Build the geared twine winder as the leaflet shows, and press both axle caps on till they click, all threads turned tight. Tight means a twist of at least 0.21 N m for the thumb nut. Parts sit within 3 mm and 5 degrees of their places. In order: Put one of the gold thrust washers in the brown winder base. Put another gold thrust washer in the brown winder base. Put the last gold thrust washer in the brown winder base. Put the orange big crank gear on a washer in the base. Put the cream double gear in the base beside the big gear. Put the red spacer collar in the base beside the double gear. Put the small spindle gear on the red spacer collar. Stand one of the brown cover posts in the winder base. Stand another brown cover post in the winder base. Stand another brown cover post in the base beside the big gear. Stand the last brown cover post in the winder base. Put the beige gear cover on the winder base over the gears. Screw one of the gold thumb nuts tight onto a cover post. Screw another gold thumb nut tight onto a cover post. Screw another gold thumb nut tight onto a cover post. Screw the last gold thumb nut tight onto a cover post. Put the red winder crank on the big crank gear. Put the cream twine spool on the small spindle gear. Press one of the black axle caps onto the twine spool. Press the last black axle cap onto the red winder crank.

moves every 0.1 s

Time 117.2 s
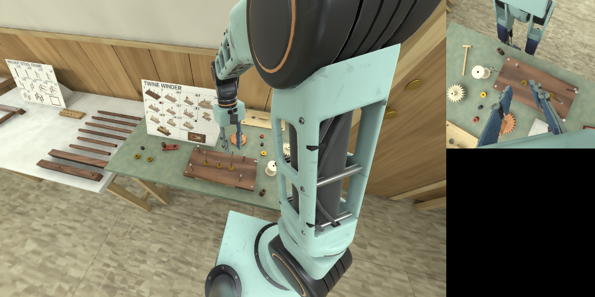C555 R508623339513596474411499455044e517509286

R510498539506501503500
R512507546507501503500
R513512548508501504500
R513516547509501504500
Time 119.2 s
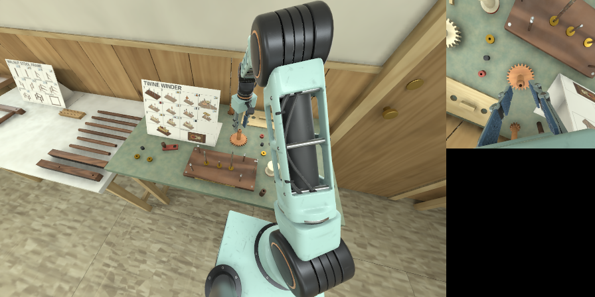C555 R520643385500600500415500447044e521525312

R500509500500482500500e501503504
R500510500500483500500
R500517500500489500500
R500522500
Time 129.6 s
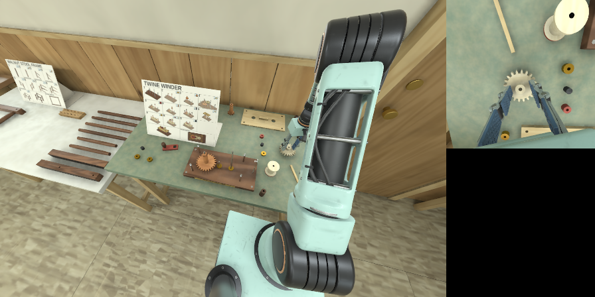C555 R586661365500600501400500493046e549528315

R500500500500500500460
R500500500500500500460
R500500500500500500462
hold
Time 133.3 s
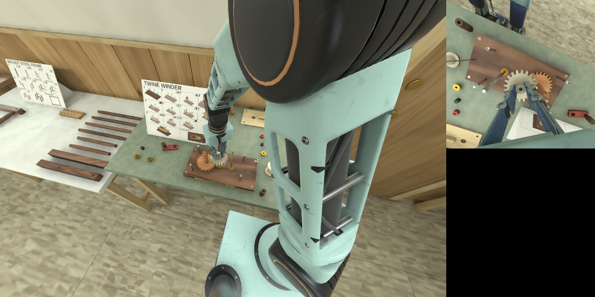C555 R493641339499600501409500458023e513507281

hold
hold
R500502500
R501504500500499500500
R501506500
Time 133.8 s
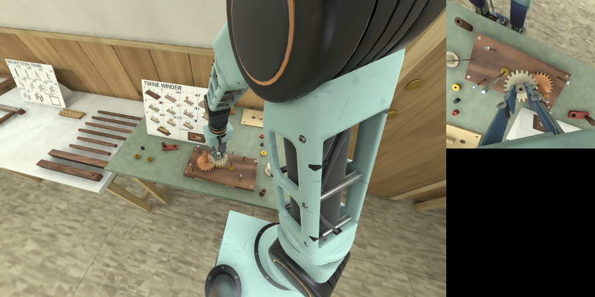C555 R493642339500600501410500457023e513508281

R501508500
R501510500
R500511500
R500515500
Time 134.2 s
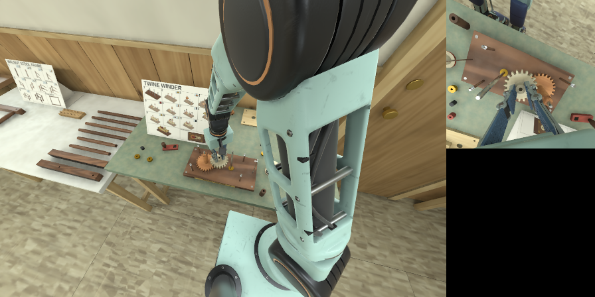C555 R493647339499600501410500457023e511509284

R500517500500500500500
R501514500
R501509500
hold
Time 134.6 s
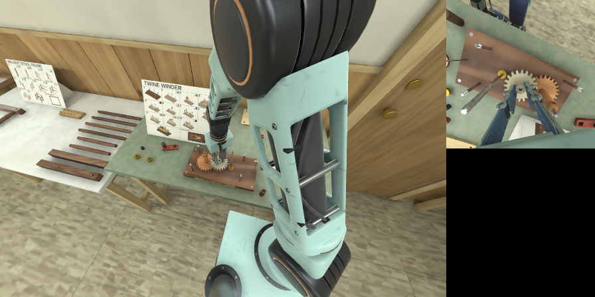C555 R493652339499600501410500457023e510512288

R500501500
hold
hold
R500503500
R500505500
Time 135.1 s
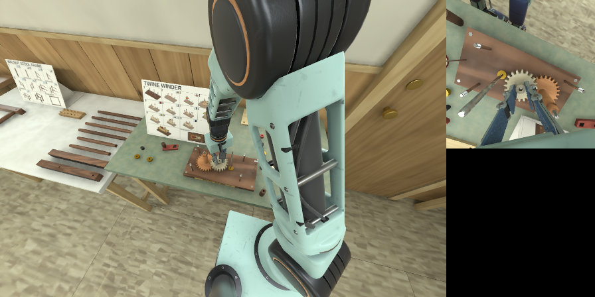C555 R493653339499600501410500457023e509512288

R500506500
R500505500
hold
hold
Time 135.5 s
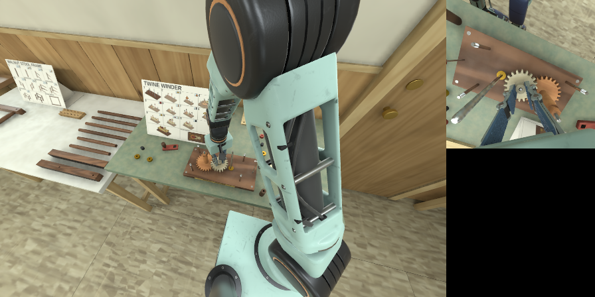C555 R493654339499600501410500457023e508513289

R500501500500500500511
hold
hold
hold
R500499500
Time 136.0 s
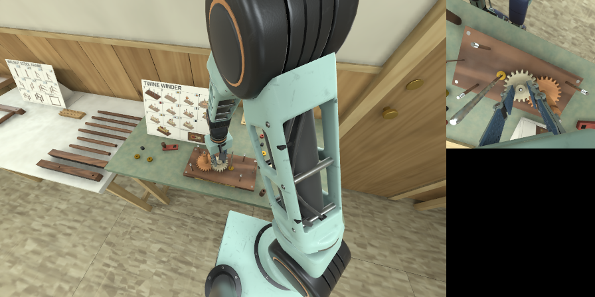C555 R493655339499600501410500457034e508513289

R500493500
R501486500
R502481501
R504479504499501500512
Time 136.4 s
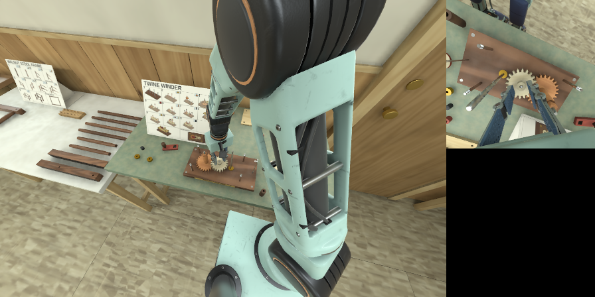C555 R494649339499600501410500457034e511511286

R514483512498507499500
R525489520496514498500
R531495526495518499500
R533499528495519499500
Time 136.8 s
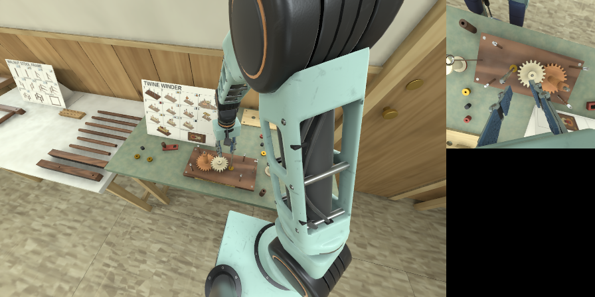C555 R503644347500600496403499474046e513511289

R533501527495519499500
R534502528495519499500e500517527
R533504528495519499500
R533505529495519500500
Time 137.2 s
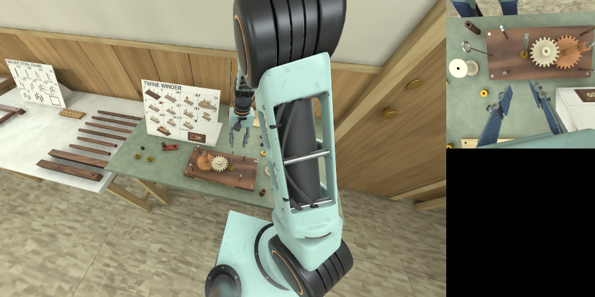C555 R518644359499599487400500504046e514518301

R533506528495519501500
R533506527496519501500
R533507527496519501500
R534508528496519501500
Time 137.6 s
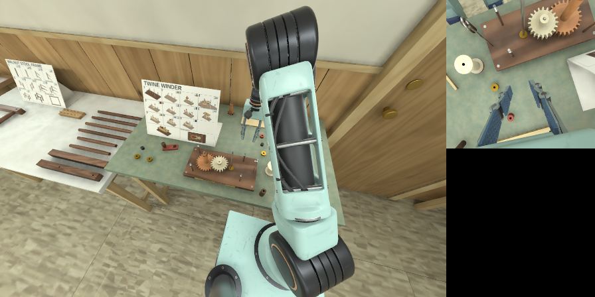C555 R533647372493598481405500533046e521529315

R532509528496519502500
R532510527496519502500
R533512527496519503500
R531513526497518503500
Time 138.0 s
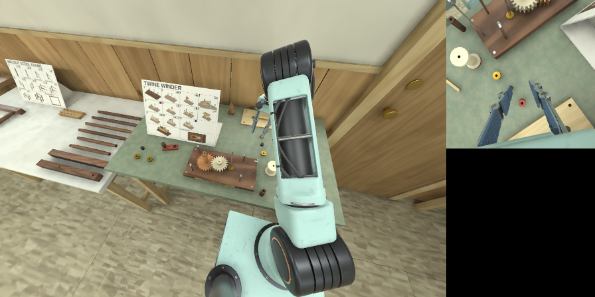C555 R547651384483596477419500558046e532543327

R527514523498515502500
R522515519498512502500
R513514512
R507511506501502500500
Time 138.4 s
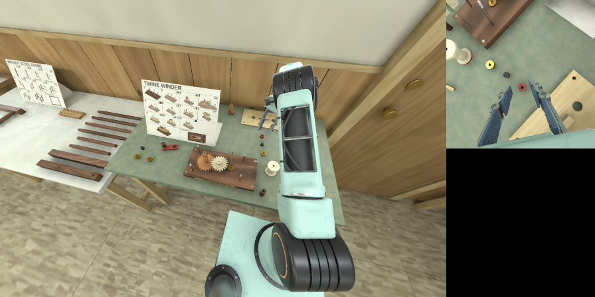C555 R556658392476594476430501572046e542557334

R502505503
R501501501501500500500
hold
R500500500
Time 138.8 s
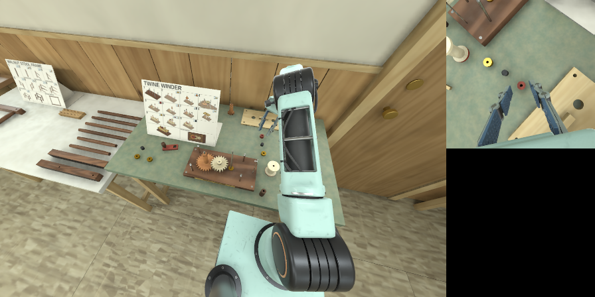C555 R557659393476595478430500572046e543557334

R499500500
R499504500
R500508500
R500513500
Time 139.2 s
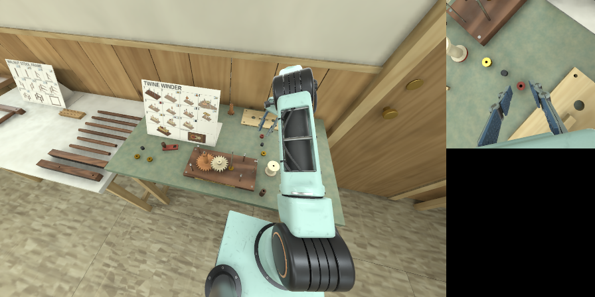C555 R557661393477595478430500572046e543558334

R500515500
R500513500
R500508500
R500504499
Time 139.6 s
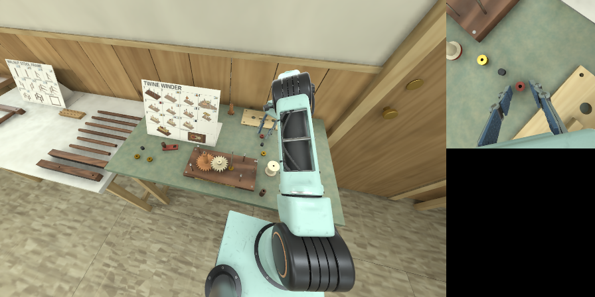C555 R557666393477595478430500572046e543561335

R500502500
hold
hold
R500500500500500500460
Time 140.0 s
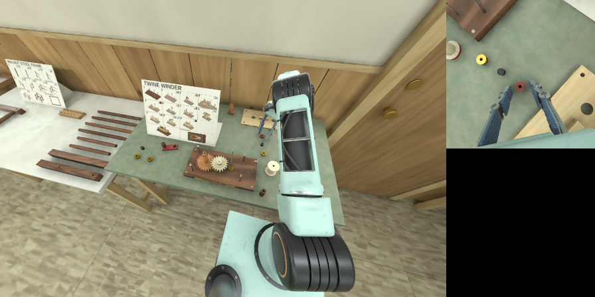C555 R557667393477595478430500572046e543562335

R500500500500500500460
R500500500500500500460
R500500499500500500465
hold
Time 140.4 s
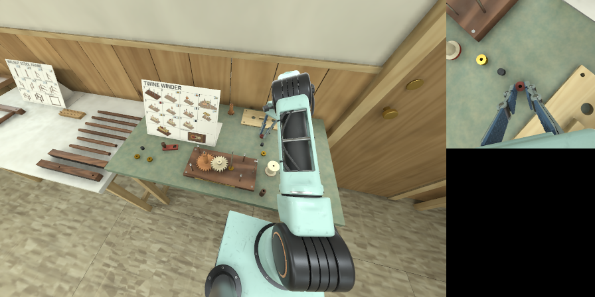C555 R557667392476595478430500572022e543561335

hold
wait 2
R500497501
R500494500
R500494500
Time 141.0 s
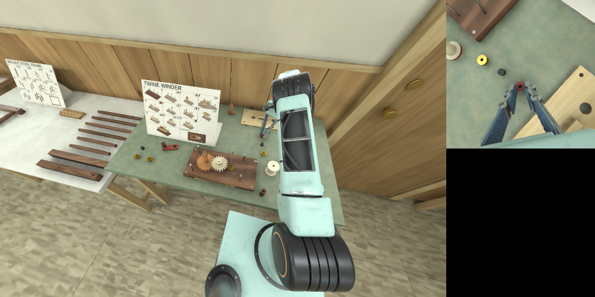C555 R557665393477595478430500572021e543561335

R500495500
hold
R500499500
hold
hold
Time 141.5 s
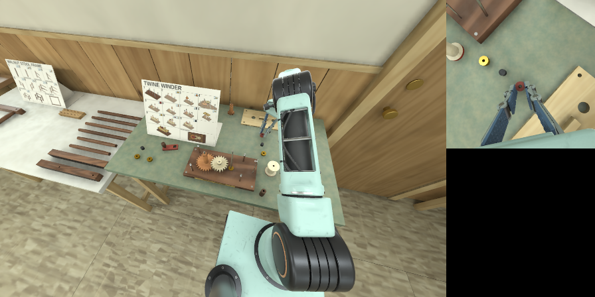C555 R557664392477595478430500572021e543560335

B499501500
B497505500
B495511500
B492518500
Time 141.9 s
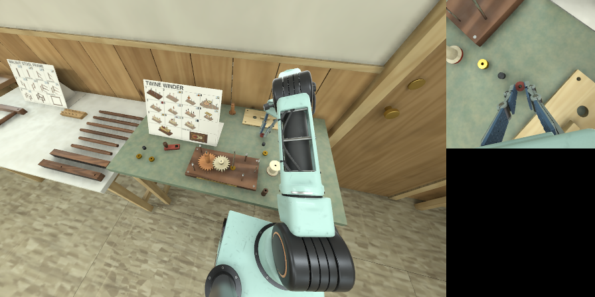C555 R557664393476595478430500572021e544560335

B489523501
B486527501
B485530500
B484533500
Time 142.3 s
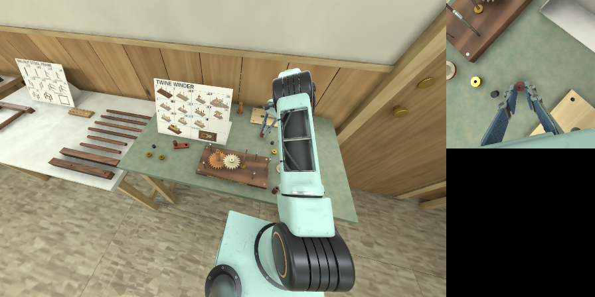C555 R557664393476595478430500572021e545560335

B483534501
B483535501
B483535501
B484533501
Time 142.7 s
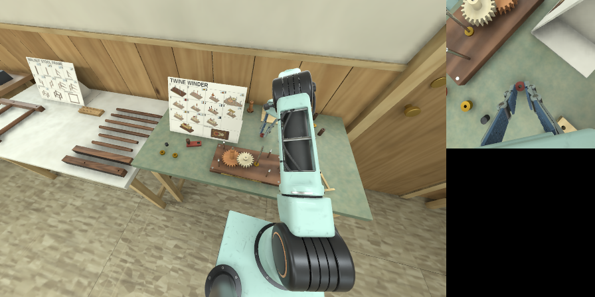C555 R557664392477595478430500572021e545560335

B485531500
B486528500
B488523500
B491518501
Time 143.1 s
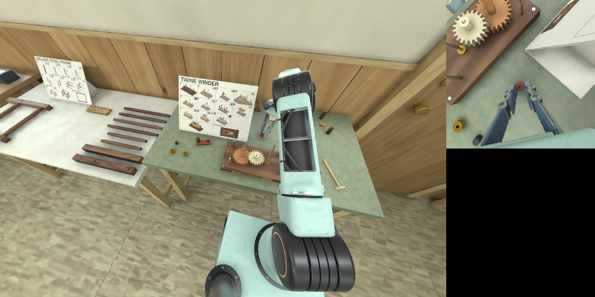C555 R557664393477595478430500572021e544560335

B494512500
B497506500
hold
hold
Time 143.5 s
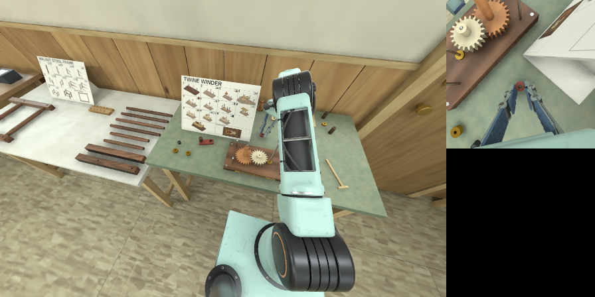C555 R557664393477595478430500572021e543560335

R500493499500502500500
R500484497500505500500
R500473492500510500500
R501465487500516500500
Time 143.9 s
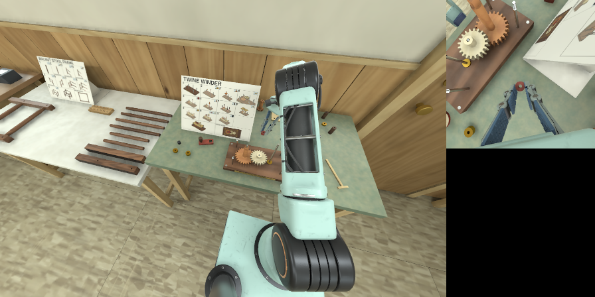C555 R557656390474595481439499579021e542553332

R501461481500518500500
R501462475499519500500
R501465472499519500500
R502468470499519501500
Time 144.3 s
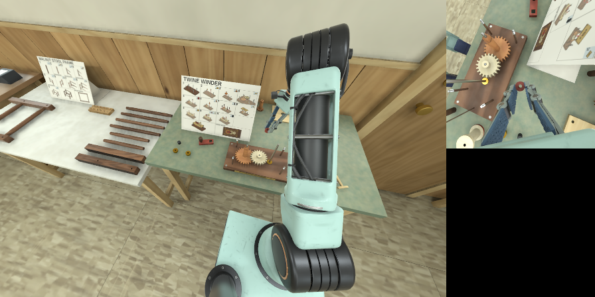C555 R558639379470595490465499594021e540534321

R502469468499519501500
R502470467499519500500e491466467
R502472466499519500500
R502474465499519500500
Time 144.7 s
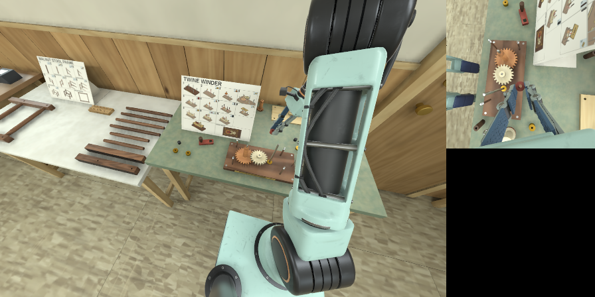C555 R559627365468595499494499600021e537518306

R503476463499519500500
R502477462499519500500
R502482466499515500500
R502488470499512500500
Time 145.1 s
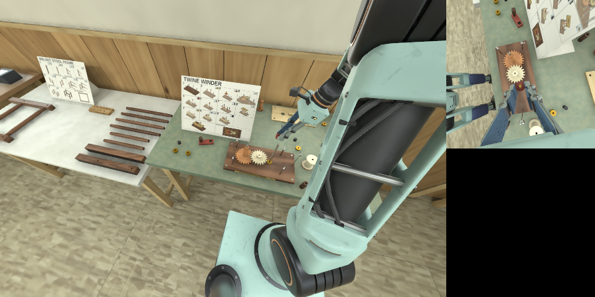C555 R560618349469595508520498598021e536506286

R501496479499507501500
R501502488
R501505496
hold
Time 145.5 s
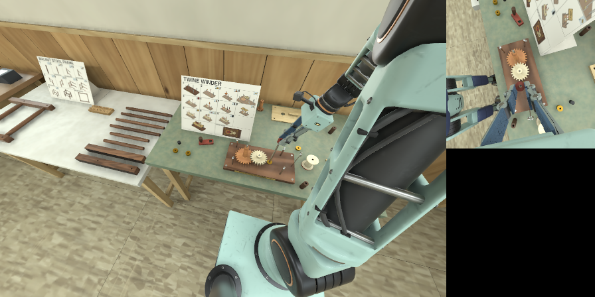C555 R560618344468594508524500597021e537503280

R500502500
hold
hold
hold
R500503500
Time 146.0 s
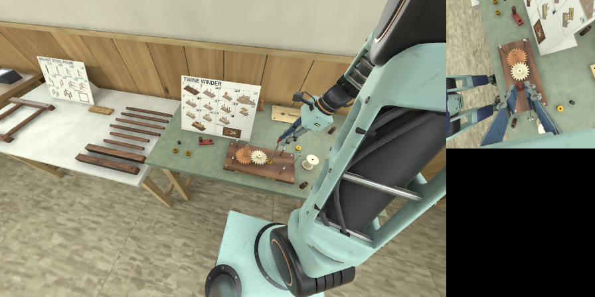C555 R560619344468594508524499597021e537504281

R500506500500500499500
R500508500
R500509500
R500512500
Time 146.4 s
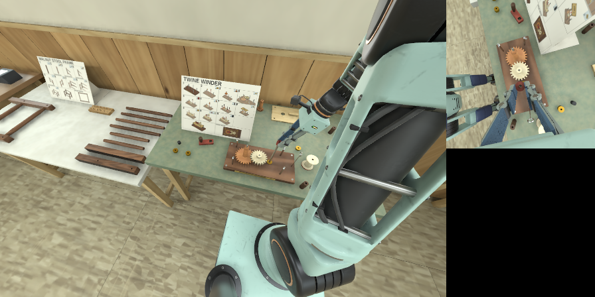C555 R560623344469595508523499597021e537504283

R500516500
R500525500
R500535500
R501541500
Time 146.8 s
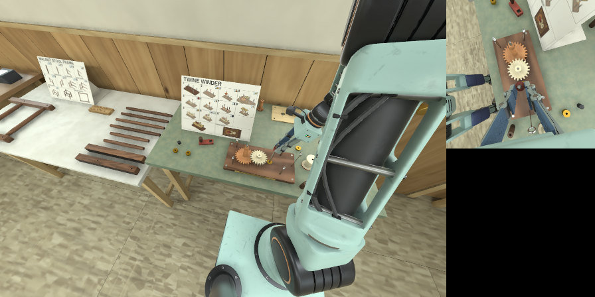C555 R560635344469595508523500597021e538508291

R501542500e501519532
R500542500e502520531
R500541500
R501535500
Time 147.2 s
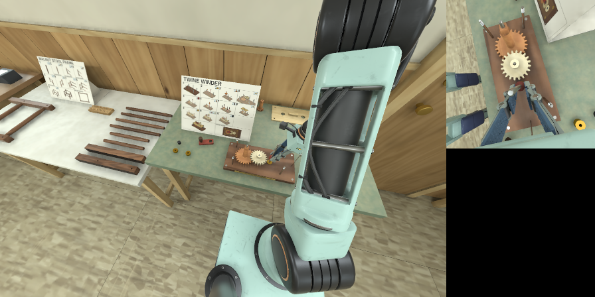C555 R560654344469595508524500597021e539517304

R501527500
R500519499
R500510500500501500500
R500504500
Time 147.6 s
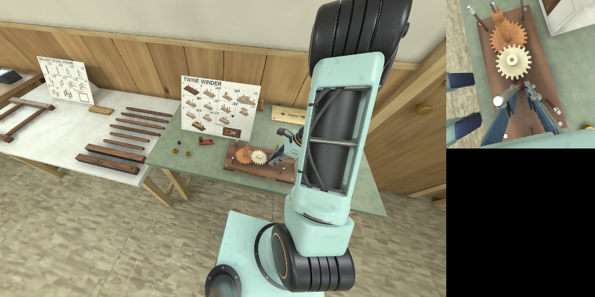C555 R560660344469595508524500597021e542521310

hold
hold
R500502500500500500512
hold
hold
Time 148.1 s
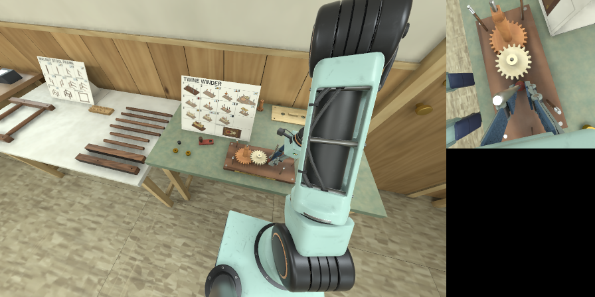C555 R560661344468595508524500597028e542522310

hold
hold
hold
R500496500
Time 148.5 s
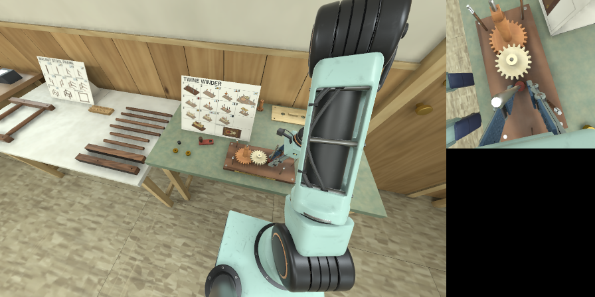C555 R560661344469595508524500597034e542522310

R500490500
R500479500
R500466500
R500456500
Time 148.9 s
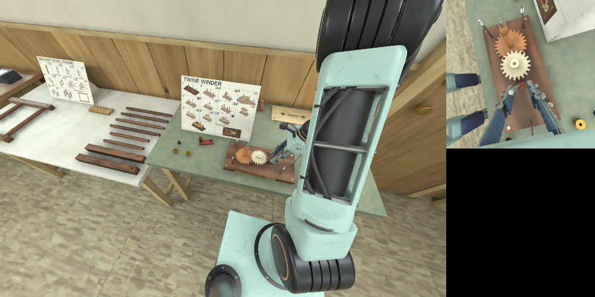C555 R560649344469595508524499597034e540516304

R500450500
R500451500
R500451500
R500455500
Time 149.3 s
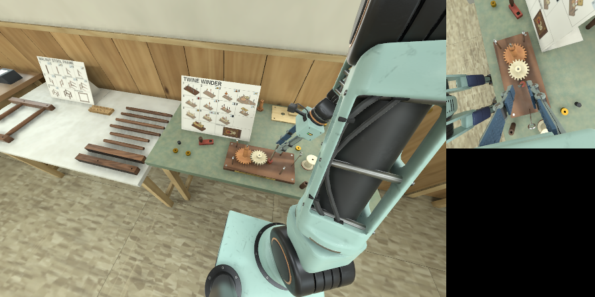C555 R560627344469595509524499597034e537507288

R500463500
R500472500
R500482500
R500490501
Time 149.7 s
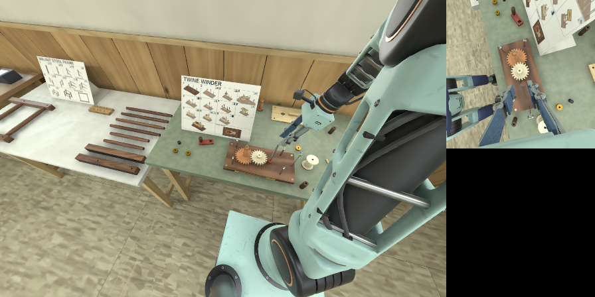C555 R560616344469595508524499597034e538503279

hold
hold
R499500500
hold
R500500500 B500501500
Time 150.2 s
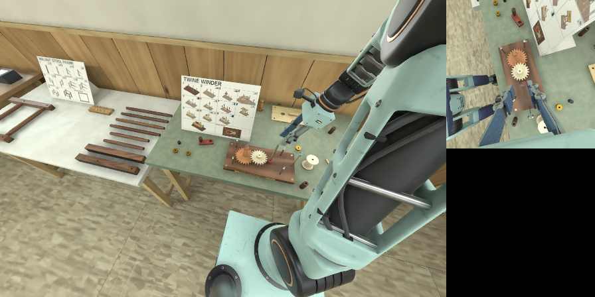C555 R560616344469595508524500597034e538503279

B501503500
B502503500
hold
hold
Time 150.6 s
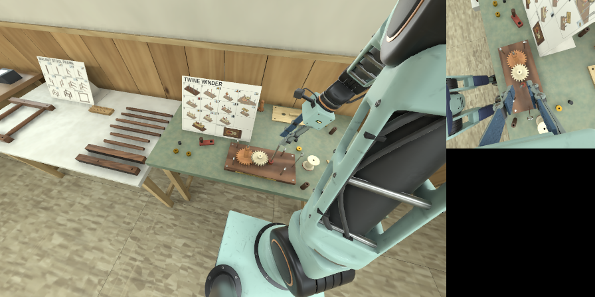C555 R560616344469595508524500597034e538503279

hold
hold
R502495505500498499500
R506491512500495498511
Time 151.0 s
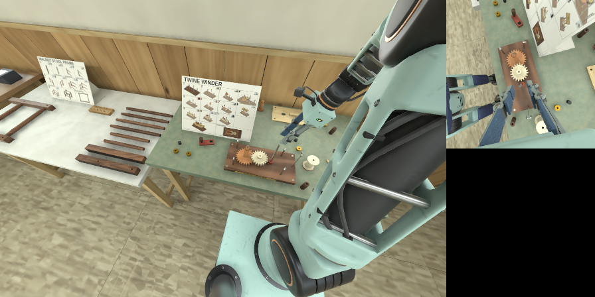C555 R561614346469595508522499598034e538503279

R510492525499488495500
R514497536498481492500
R514501543499478491500
R513504544501477491500
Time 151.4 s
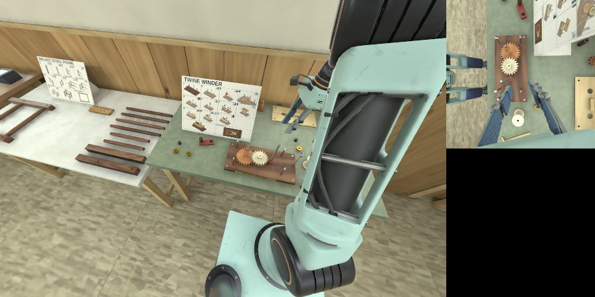C555 R566613361479598499494500600045e536509293

R511506544502477490500
R510508544503477490500
R507508544504477491500
R506509545505477491500
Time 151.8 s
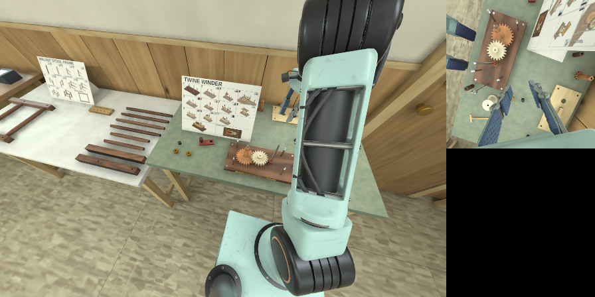C555 R570617381494600497460500591045e535519307

R505510545505477491500
R504511546506477491500
R502511545507477492500e496519518
R501511545508477493500
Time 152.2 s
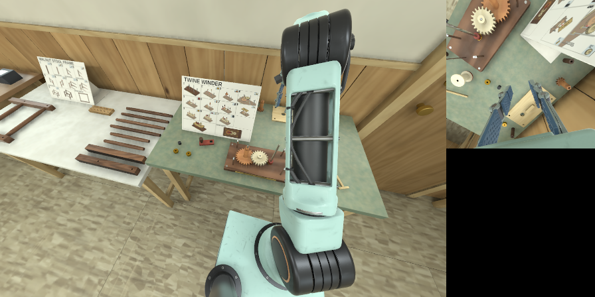C555 R571622400506600505430500572045e535529317

R499512545509477494500
R498513545509477494500
R496514545510477494500
R494514544510477495500
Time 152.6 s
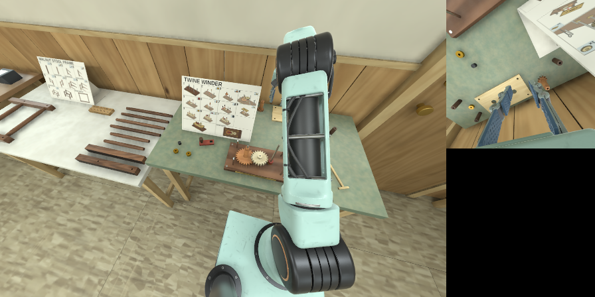C555 R570628420510597520410500543045e537537324

R493515544510477496500
R492516543510477498500
R491517542511477499500
R490518540511478499500
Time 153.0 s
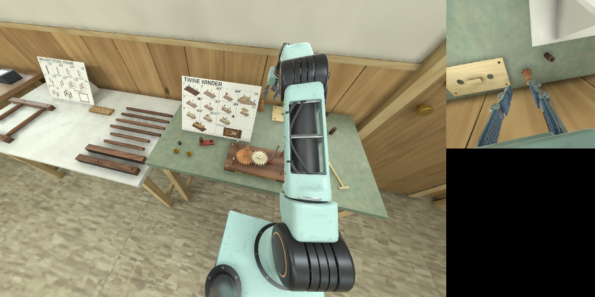C555 R566635438503593536400500510045e542548330

R488521535509482500500
R489521529507487500500
R494517519505493500500
R496512509
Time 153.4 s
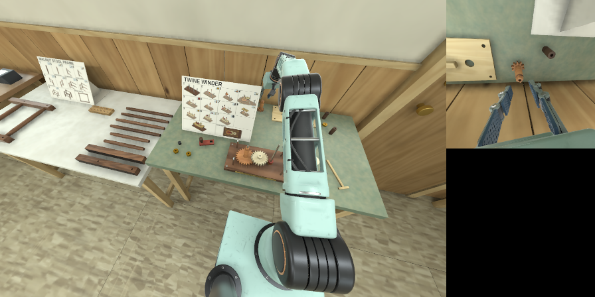C555 R562644449497590543400500493045e547560335

R499506503
hold
hold
R500505500
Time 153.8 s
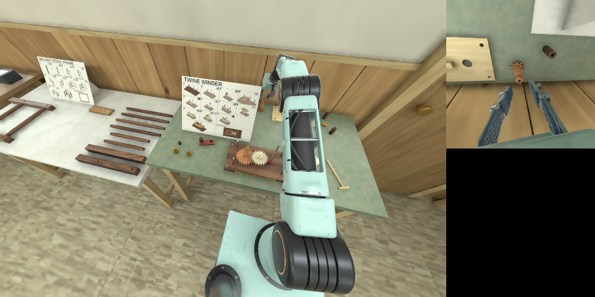C555 R562644449497590544400500493045e547561335

R500511500
R500518500500500501500
R500522500
R501522500
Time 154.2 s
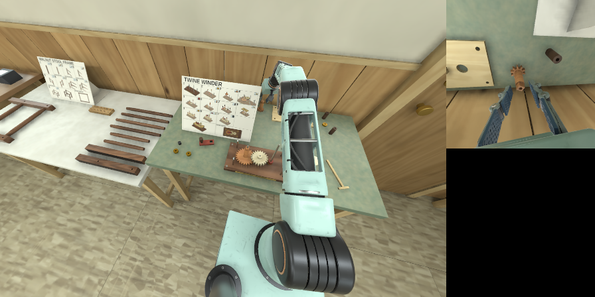C555 R562653449496590544400499493045e548564336

R500521499
R500515500
R499510500
R500504500
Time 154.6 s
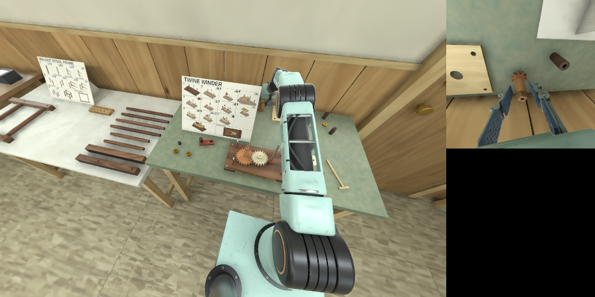C555 R562659449496590544400499493045e548568337

R500501500
hold
R500500500500500500460
R500500500500500500460
